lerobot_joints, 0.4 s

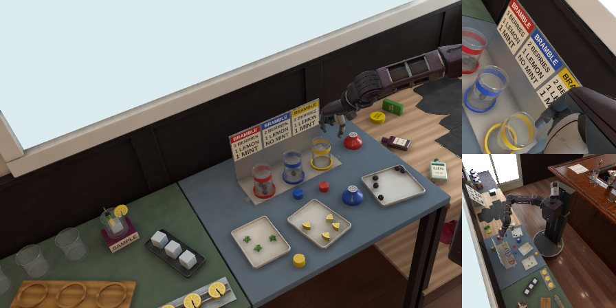R joints 98 49 -109 98 -116 50 -127, 580 -179 146, 0 0 -100, 99 15 0, 21, tips 12 16 105, 12 63 106, 6 37 62, -8 34 55, -18 33 50. Torso joints 551. Base. Camera -58 633 966, 63 -44 -64, -66 -74 -14
{"j1.pos": 98.3, "j2.pos": 48.5, "j3.pos": -109.0, "j4.pos": 98.0, "j5.pos": -116.1, "j6.pos": 50.3, "j7.pos": -126.7, "grip.pos": 27, "thumb_x.pos": 12.4, "thumb_y.pos": 15.7, "thumb_z.pos": 104.8, "index_x.pos": 12.4, "index_y.pos": 62.9, "index_z.pos": 105.7, "middle_x.pos": 5.6, "middle_y.pos": 36.6, "middle_z.pos": 62.0, "ring_x.pos": -8.1, "ring_y.pos": 33.9, "ring_z.pos": 55.1, "little_x.pos": -18.0, "little_y.pos": 32.5, "little_z.pos": 50.1, "t1.pos": 550.8, "forward.pos": 0.0, "left.pos": 0.0, "turn_left.pos": 0.0}

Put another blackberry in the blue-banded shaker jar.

{"j1.pos": 97.4, "j2.pos": 62.0, "j3.pos": -110.0, "j4.pos": 115.7, "j5.pos": -129.6, "j6.pos": 62.1, "j7.pos": -105.3, "grip.pos": 20, "thumb_x.pos": 12.4, "thumb_y.pos": 19.1, "thumb_z.pos": 104.9, "index_x.pos": 12.7, "index_y.pos": 57.6, "index_z.pos": 104.9, "middle_x.pos": 5.6, "middle_y.pos": 36.6, "middle_z.pos": 62.0, "ring_x.pos": -8.1, "ring_y.pos": 33.8, "ring_z.pos": 55.2, "little_x.pos": -17.8, "little_y.pos": 32.5, "little_z.pos": 50.2, "t1.pos": 550.9, "forward.pos": 0.1, "left.pos": 0.2, "turn_left.pos": 0.0}
